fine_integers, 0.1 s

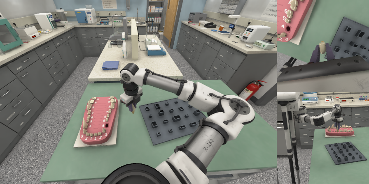R 627 3 155, 0 -1 -100, 69 -72 1, 20. Base. Head -3 42. Camera 253 -5 608, 74 -5 -67, -6 -100 0
62736,347,15479,29003,11722,-77,1983,0,0,0,-608,7331

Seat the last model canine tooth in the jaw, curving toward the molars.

61264,5736,15479,30470,7460,-47,0,5,1,0,-597,7334
